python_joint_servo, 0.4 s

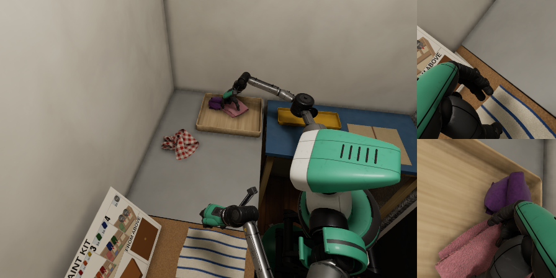R joints 114 83 -89 66 89 -72 -3, 526 -633 838, -21 5 -98, 94 -25 -22, 58, tips 15 -3 125, 15 97 126, 6 43 74, -10 40 66, -21 39 59. L joints 136 67 -93 130 87 -74 47, 478 146 950, 0 -1 -100, -94 34 -1, 40, tips 14 -19 125, 23 -74 125, 6 -74 125, -10 -40 66, -21 -39 60. Torso joints 112. Base. Camera 415 575 1861, 14 -67 -73, -98 -20 0
right.servo_j([1.985, 1.454, -1.557, 1.155, 1.554, -1.249, -0.047])
right.gripper.move(0.058)
right.move_thumb(0.015, -0.003, 0.125)
right.move_index(0.015, 0.097, 0.126)
right.move_middle(0.006, 0.043, 0.074)
right.move_ring(-0.010, 0.040, 0.066)
right.move_little(-0.021, 0.039, 0.059)
left.servo_j([2.368, 1.161, -1.617, 2.273, 1.510, -1.284, 0.823])
left.gripper.move(0.040)
left.move_thumb(0.014, -0.019, 0.125)
left.move_index(0.023, -0.074, 0.125)
left.move_middle(0.006, -0.074, 0.125)
left.move_ring(-0.010, -0.040, 0.066)
left.move_little(-0.021, -0.039, 0.060)
torso.move(0.112)
base.move(0.000, 0.000, 0.000)

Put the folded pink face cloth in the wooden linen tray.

right.servo_j([2.024, 1.436, -1.514, 1.187, 1.512, -1.330, 0.003])
right.move_index(0.015, 0.096, 0.125)
right.move_middle(0.006, 0.044, 0.074)
left.move_thumb(0.015, -0.019, 0.125)
